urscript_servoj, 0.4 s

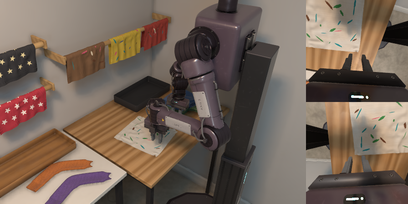R joints 27 39 -75 108 -66 -49 46, 265 -87 905, 0 9 -100, 100 4 0, 28. L joints -31 10 -11 114 -38 -78 -35, 255 125 905, 1 -9 -100, -100 -4 0, 29. Torso joints 944. Base. Camera -287 1061 1822, 44 -72 -54, -84 -53 3
servoj([0.4758, 0.6788, -1.3073, 1.8793, -1.1476, -0.8500, 0.8060]) # right
rq_move(190) # right
servoj([-0.5365, 0.1706, -0.1991, 1.9974, -0.6632, -1.3629, -0.6130]) # left
rq_move(189) # left
set_torso([0.944])
set_base([0.000, 0.000, 0.0000])

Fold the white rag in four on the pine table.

servoj([0.4875, 0.6683, -1.2999, 1.8477, -1.1464, -0.8319, 0.7872]) # right
servoj([-0.5041, 0.1446, -0.1827, 1.9668, -0.6779, -1.3741, -0.6305]) # left
set_base([0.000, 0.000, 0.0005])
